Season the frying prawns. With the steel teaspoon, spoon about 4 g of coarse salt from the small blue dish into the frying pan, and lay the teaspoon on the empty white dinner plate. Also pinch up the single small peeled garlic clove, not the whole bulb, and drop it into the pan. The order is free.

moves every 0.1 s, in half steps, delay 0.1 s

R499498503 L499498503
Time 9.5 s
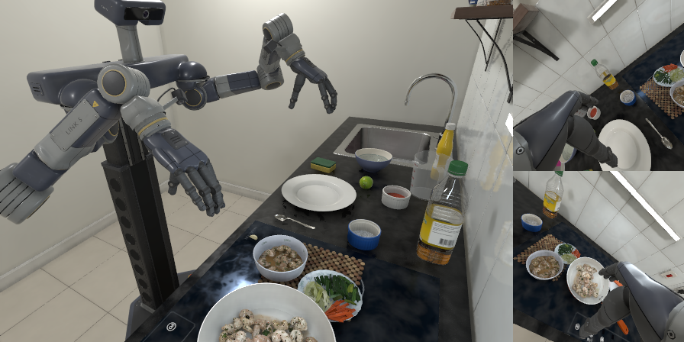C526 R468571375500600500587500450096t515488623i521606624m504606625r487607622l472604602e383566373 L538553465500600501413500550096t515512623i521394624m504394625r487393622l472396602e512541546

Rm500498500
Ri498500500m500481499r500489501l500498501
Ri496500500m500456485r500458494l502476507
Ri495500500m502444462r502436467l506446496
Rm502458456r503448447l507439468
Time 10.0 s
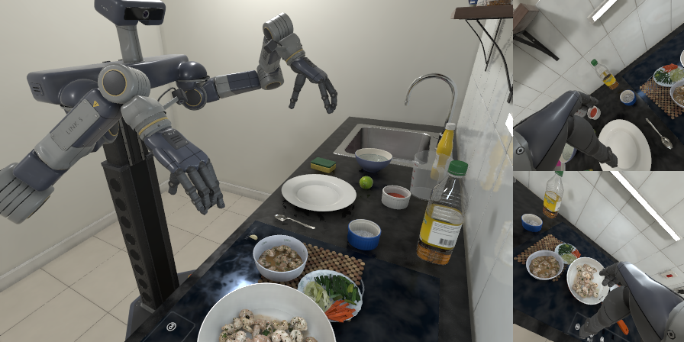C526 R468571375500600500587500450092t515488623i519606624m504585623r487591622l472598605e383566373 L538553465500600501413500550096t515512623i521394624m504394625r487393622l472396602e512541546

Ri498500500m502482468r502476456l504462454
Rl502488463
Rm500499494l500500483
Rm500500496r500501495l501500494
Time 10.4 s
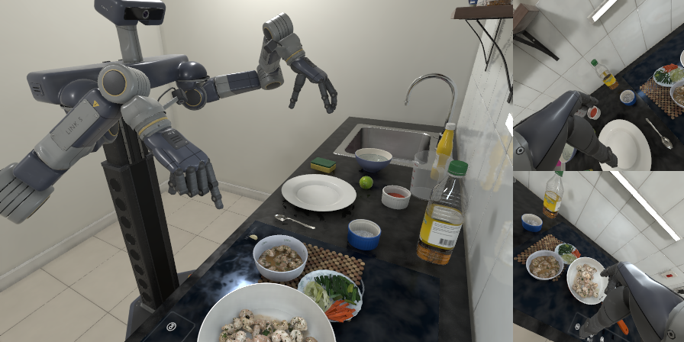C526 R468571375500600500587500450072t515488623i516605624m506544578r490539571l478539563e383566373 L538553465500600501413500550096t515512623i521394624m504394625r487393622l472396602e512541546

Rr500501496 L496500502
Rm500500498 Li501500500r500511501l500502501
Li502500500m501500500r500542494l502524507
Li502500500m502500500r502564467l506554496
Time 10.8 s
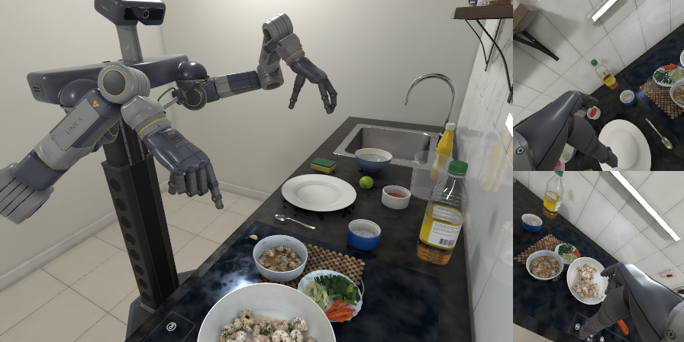C526 R468571375500600500587500450072t515488623i516605624m506544575r490540567l479539560e383566373 L538553465500600501413500550096t515512623i522395624m504394625r488400622l472397603e512541546

Lr503552448l507561468
Lr502523455l504538454
Lr501503476l502512463
Ll500500483
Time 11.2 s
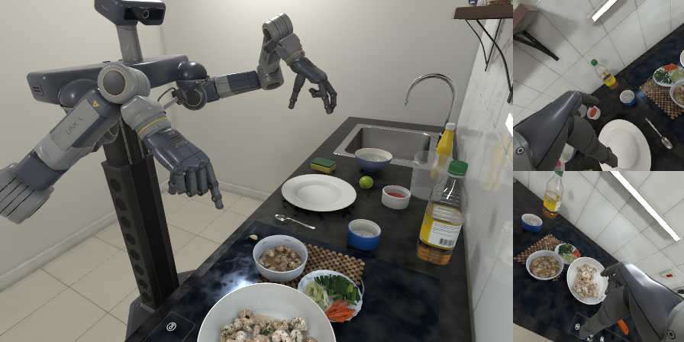C526 R468571375500600500587500450072t515488623i516605624m506544574r490540567l479539559e383566373 L538553465500600501413500550096t515512623i523394624m506394625r490460572l478462570e512541546

Rt500501500i500499500 Lt500499500i501502501m500501500r500500496l501500495
R501506511500494500500t500509501i500491501 L496508502500508500500t500495501i501508501m500505500l500500498
R507516523500486500500t500511501i500488501 L493520499500520500500
R514526536500478500500t500514500i499484496 L488532499500530500500t500492501m500505500l500500499
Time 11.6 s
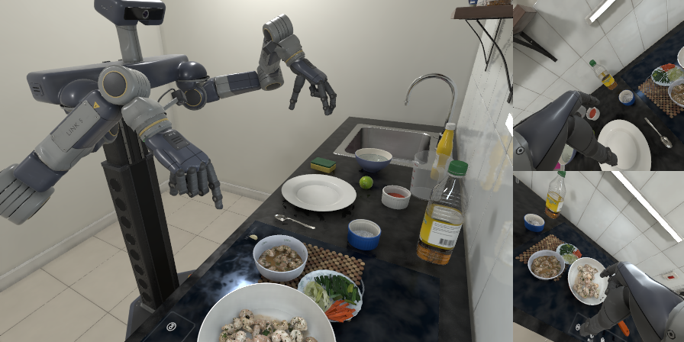C526 R469573376500600500588500453063t515493624i516599625m506544574r490540567l479539559e383566373 L538554465500600501415500553096t515509624i524400626m506397625r490460566l479461560e512542547

R520532544500472500500t500512494i500486489 L486538498500536500500t500493501i500504500m500505500
R519534546500470500500t500513487i501486483 L487540497498538501500t500494500i500505500m500505500
R519534546499470498500t500512484i501489487 L487538496498538501500t500495500i500505500m500505500
R519534544499470498500t501510487i501490493 L485538497499540498500t500496500i500505500m500505500e500538513
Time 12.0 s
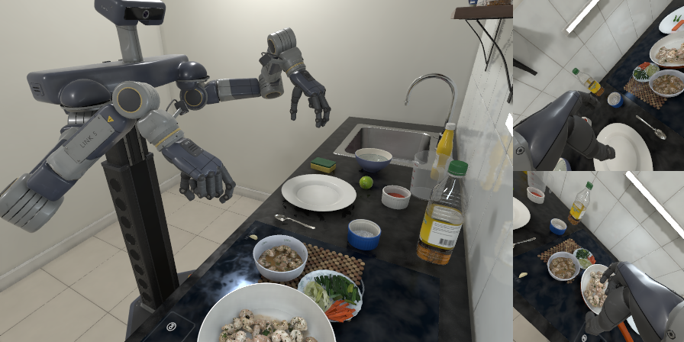C526 R473580385500600500596500472036t515510616i516579611m506544574r490540567l479539559e386572374 L536563464500600501433499574082t515501625i524406625m506403625r490460566l478461560e512551550

R519534544500470500500t501511494i500495499 L485538497499540498500t500495500i500505500m500505500e498536510
R519532544500470500500t500506497i500497498m500500499r500500498l500500499 L487538497498538501500t500495500i500505500m500505500e498536505
R519532544500468500500t500504499i500497500m501500500r500500499l500501500e514518506 L487536497498538501500t500496500i500505500m501505500
R519534544500470500500t500502500l500500501e514518506 L487536497500538500500t500496500i500505500m501505500
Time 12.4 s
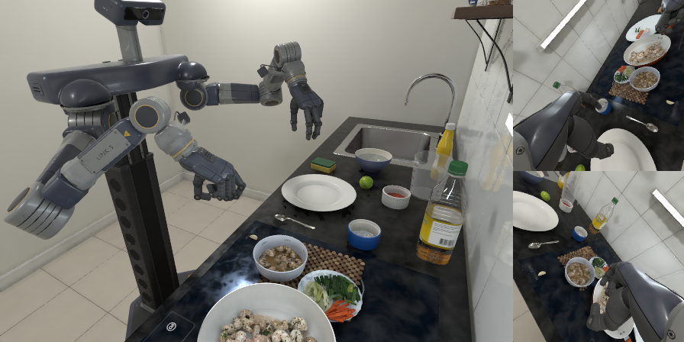C526 R478587394500600500600500495021t516521606i517572607m506544574r490540566l479539559e389578376 L533571463500600500458500591070t515495624i524412625m506409625r490460566l478461560e512559552

R519534544500470500500i500498501m500500501l500500501e517518507 L487538496500538500500t500496500i500505500m500505500
R519534544500470500500t501502500 L487538496500540500500t500496500i500505500m500505500
R519534542500470500500t501504499i501495499m500500499l500500499 L487536496500540500500t500496500i500505500m500505500
R518536543502470499500t501509497i502490496m500500497r500500497l501500497 L487538496500538500500t500496500i500505500m500505500
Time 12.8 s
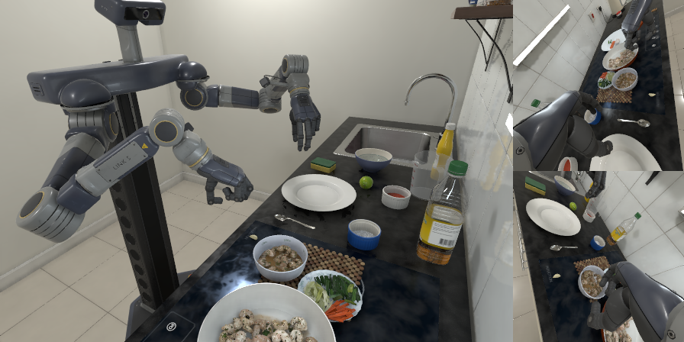C526 R482595404500600500598500518018t517524606i517570608m506544575r490540566l478539560e392582377 L530580462500600500486500599059t515491624i524419625m506415625r490460566l478461560e511566552

R518536543502470499500t500500501i500501500m499500500r500500501l501500500 L487538496498538501500t500496500i500505500m500505500
R518538538499470498500t500498501m500500501r500500501 L487538496500538500500t500496500i500505500m500505500
R517540536500470500500l500500502 L487538496500540500500t500496500i500505500m500505500
R514540536500470500500t500498500 L487540496500540500500t500496500i500505500m500505500
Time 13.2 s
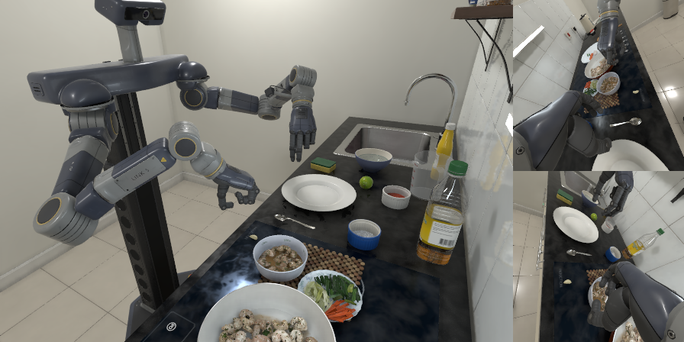C526 R487604412500600500591500540015t517526606i517569607m506543574r490540566l479539559e397587380 L528588460500600500515500599049t515487624i524425625m506421625r490460566l478461560e511573549

R513542534500472500500 L487540496499538498500t500496500i500505500m500505500
R514542531499472498500 L487540496499538498500t500496500i500505500m500505500e499510480
R513540529499474498500 L488538495500540500500t500496500i500505500m500505500e501504475
R511542526500474500500 L489540497500538500500t500495500i500505500m500505500e500506470
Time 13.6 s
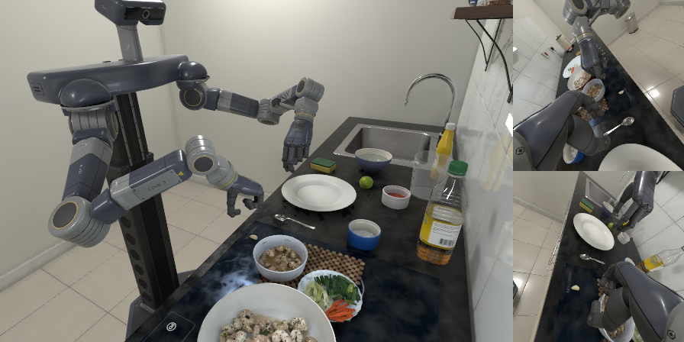C526 R490613419500600500580500559017t517525606i517570608m506544574r490540566l479539560e401591383 L525597459500600500544500590038t515482624i524431625m506427625r490460566l478461560e510577545

R512542523502474499500 L488540495500538500500t500495500i500505500m500505500e500508469
R512542523502474499500 L488538495500538500500t500495500i500505500m500505500e499506467
R509544522500474500500 L488538495500540500500t500495500i500505500m500505500e499502464
R508546520500474500500 L488538495500540500500t500495500i500506500m500505500
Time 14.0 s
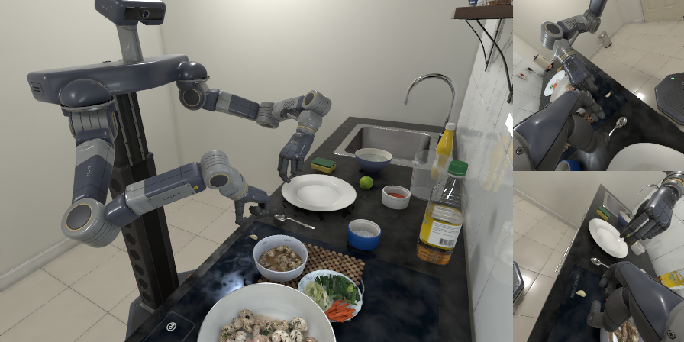C526 R493623424500600500567500574017t517525606i517570608m506544574r490540566l479539560e406594386 L523606458500600500568500573026t515476625i524437626m506434625r490460566l478461560e510578539

R508546520500474500500 L490538494499538498500t500495500i500506500m500505500
R508540516500478500500 L490538494499538498500t500495500i500506500m500505500
R505532513500482500500e520500508 L489538497500538500500t500495500i500506500m500505500
R503518510499488498500 L488538495500540500500t500495500i500506500m500505500
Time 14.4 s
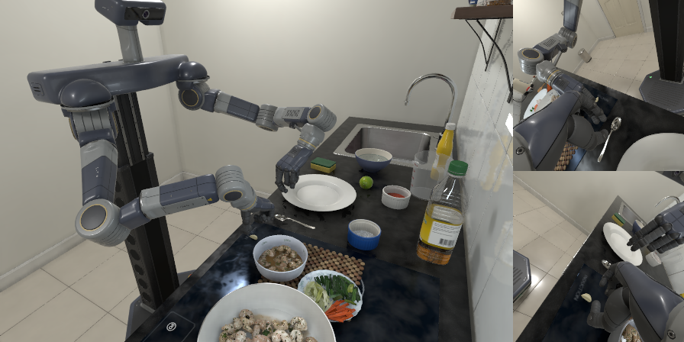C526 R495632428500600500553500585017t517525606i517570608m506544574r490540566l479539560e410596389 L521615456500600500587500550014t515470625i524444626m506440625r490460566l478461560e509579532

L490538494500540500500t500495500m500505500
R498500501500500500500 L490538494499538498500t500495500m500505500
L488538495499538498500t499494500m500505500
L489534497500534500500t499494500m500504500
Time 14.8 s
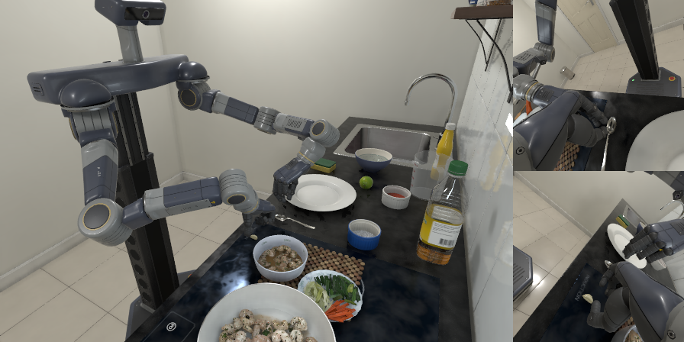C526 R496634428500600500549500587017t517525606i517570608m506544574r490540566l479539560e411596389 L520624455500600500598500522002t516465625i524449626m506446626r490460566l478461560e508579523

L492526497500526500500t500494500m500503500
L495516498499516498500t500497499i499501499m500502499
Lt501490496i498505498m499505497r500500499l501500499
L497500504500502500500t502480492i497510496m499510495r500500497l501500497
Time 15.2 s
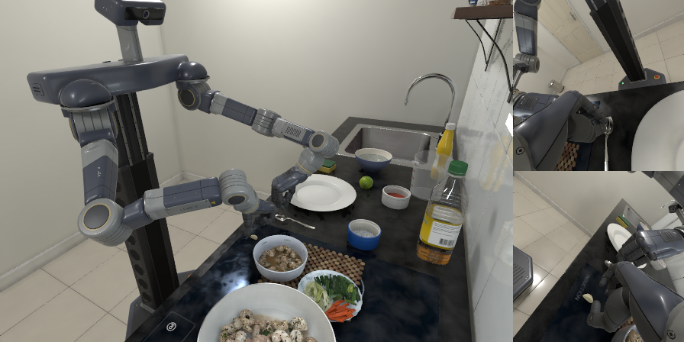C526 R496634428500600500550500587017t517525606i517570608m506544574r490540566l479539560e411596389 L518629454500600500600500505000t515460625i524449625m506449625r490460566l478461560e506578516

Lt503479491i497510496m499510495
L498498501t502489496i499506498m500505498r500500497l501499497
Lt500498499i500502499m500501499r500500497l501499497
Lt501499499i500501499m499500499r500500497
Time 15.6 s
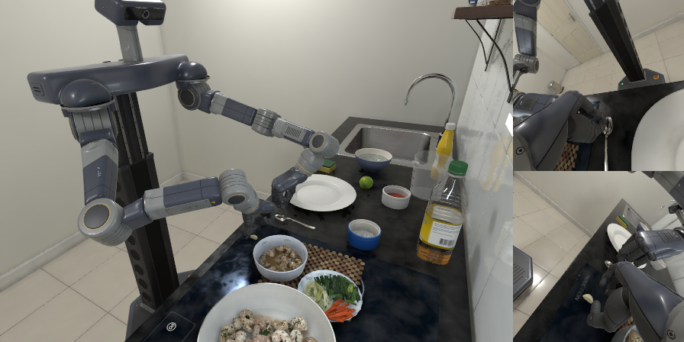C526 R496634428500600500550500587017t517525606i517570608m506544574r490540566l479539560e411596389 L518629454500600500600500505000t515457624i523450625m506451625r490460563l479461556e506578515

Lm499500500r500500497l500500498
R497498504 L497498504i500501500r500499498l499499499
R497496504 L496498505m500501500r500498499
L496498505r500499500l500500501
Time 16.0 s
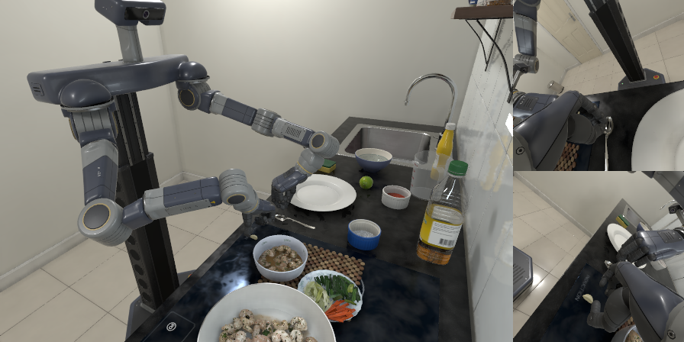C526 R496634429500600500550500587017t517525606i517570608m506544574r490540566l479539560e411596389 L518629454500600500600500505000t515458623i524449626m506450625r490459559l478460554e506578515

L497498504
Lt500497500i499502499m500502499r500500501
Lt501497499
R496502502 Lt501497499
R496514500500502500500
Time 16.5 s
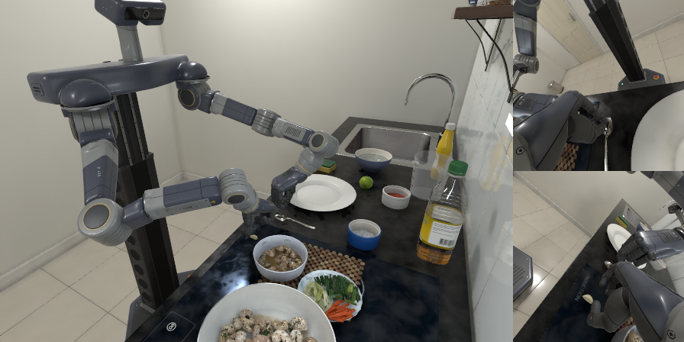C526 R496634429500600500550500587017t517525606i517570608m506544574r490540566l479539560e411596389 L518629454500600500600500505000t515458624i524450625m506450625r490459560l478460555e506578516

R497526499500504500500
R496530497500504500500
R495528498500504500500
R497522499
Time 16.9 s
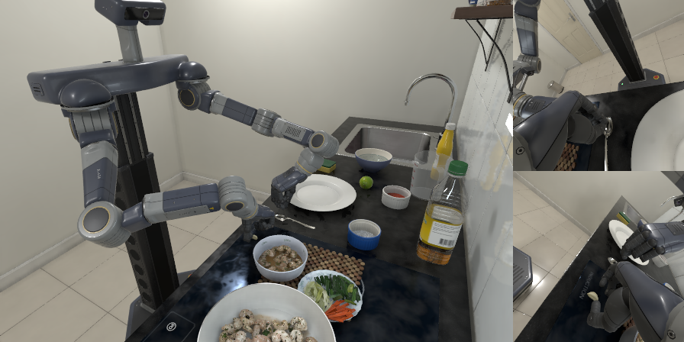C526 R495639428500600500552500586017t517525606i517570608m506544574r490540566l479539560e410598390 L518629454500600500600500505000t515458624i524450625m506450625r490459560l478460555e506578516

R498518501
R498514501
R498512501
hold
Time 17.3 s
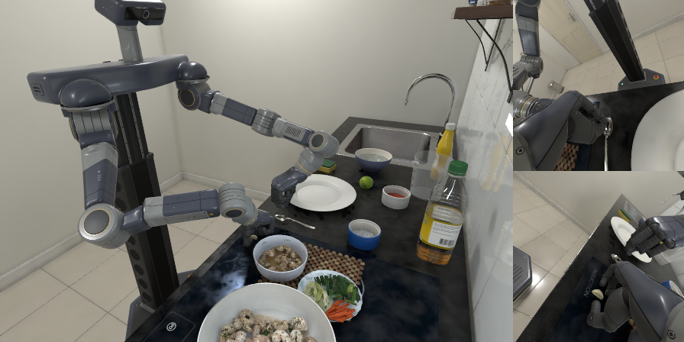C526 R495643428500600501552500585017t517525606i517569607m506544574r490540566l479539560e409600392 L518629454500600500600500505000t515458624i524450625m506450625r490459560l478460555e506578516

R498506501
Rt500505500i500496501
hold
Ri500496501
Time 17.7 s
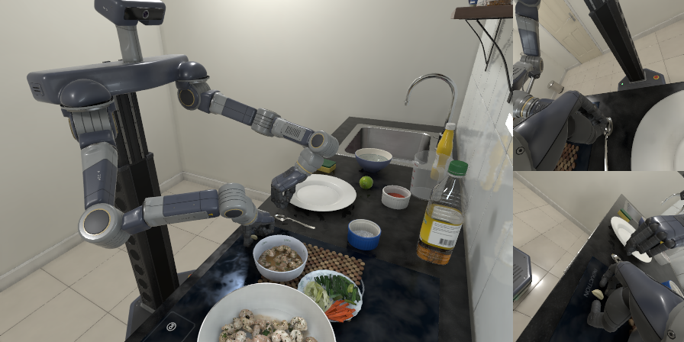C526 R495643428500600501552499585014t517526606i517568607m506544574r490540566l479539560e409600392 L518629454500600500600500505000t515458624i524450625m506450625r490459560l478460555e506578516

Ri500496501
Ri500496501
Rt500501501i500496501
Rt500503501i500496501
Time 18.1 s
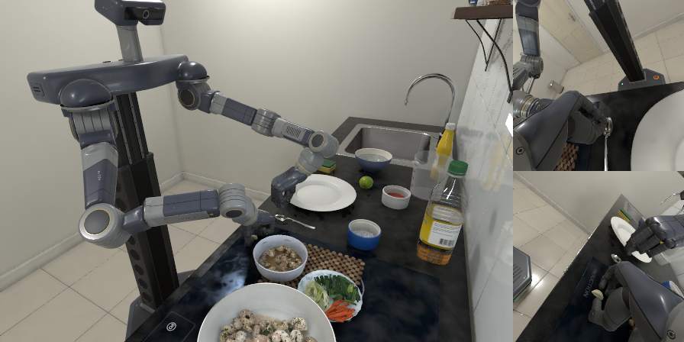C526 R495643428500600501552499585008t517530606i518563607m506544574r490540566l479539560e409600392 L518629454500600500600500505000t515458624i524450625m506450625r490459560l478460555e506578516

Ri500496501
Rt500504500i500496501
Ri500496501
Rt500503500i500496501
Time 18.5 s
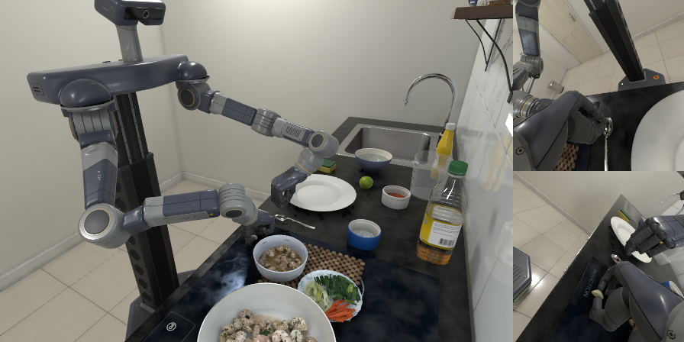C526 R495643428500600501552499585003t517533606i518559607m507544574r490540566l479539560e409600392 L518629454500600500600500505000t515458624i524450625m506450625r490459560l478460555e506578516

Rt501500500i500499500l500500499
Rt501502498i500498498m500500497r500500497l500500497
Rl501500497
Rt501503499i501497500m500500497r500500497
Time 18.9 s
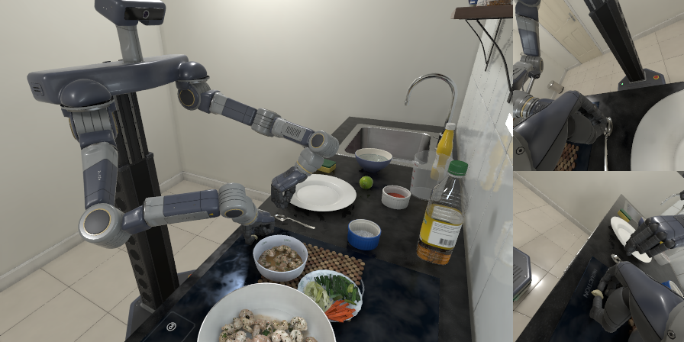C526 R495643428500600501552499585002t517533606i519558607m507544574r490540566l478539559e409600392 L518629454500600500600500505000t515458624i524450625m506450625r490459560l478460555e506578516

Rm500500497r500500497l501501497
hold
Ri500497500m500500497r500500497
Rm500500497r500500497l500500498
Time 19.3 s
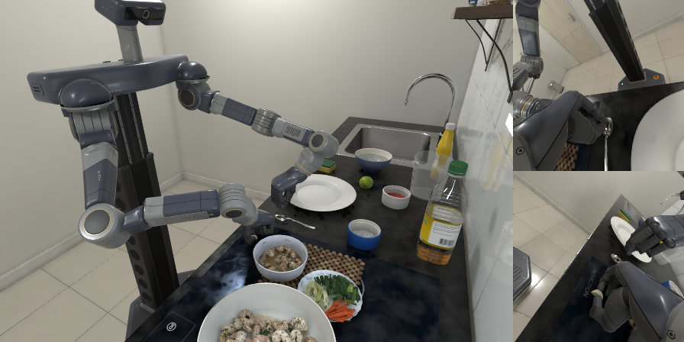C526 R495643428500600501553499585001t518534606i519557607m507544569r490540561l479540555e409600392 L518629454500600500600500505000t515458624i524450625m506450625r490459560l478460555e506578516

hold
Rm500500497r500501498l500501498
R496504500
R496498500
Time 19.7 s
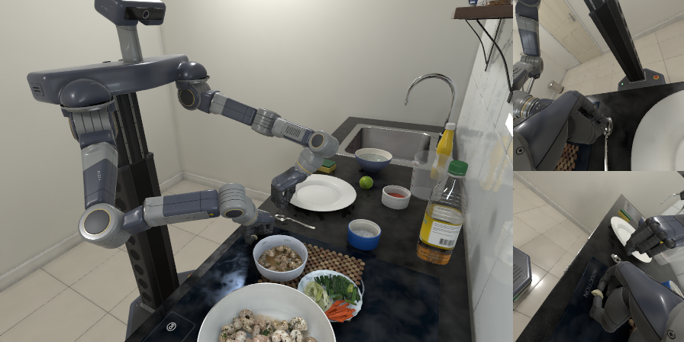C526 R495643428500600501552499585001t518534606i519557607m507544566r490541558l479541553e409600392 L518629454500600500600500505000t515458624i524450625m506450625r490459560l478460555e506578516

R497492499m500501499r500501499
R498488501
R499484503t500504499i501496499r500501499
R499482503
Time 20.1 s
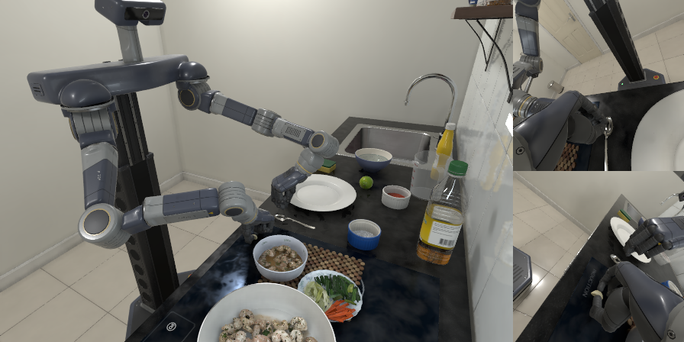C526 R495642428500600500552500585001t518534606i519557607m507544564r490541558l479541552e409600392 L518629454500600500600500505000t515458624i524450625m506450625r490459560l478460555e506578516

R498480501e504486491
R498472501
R498466501
R499466503
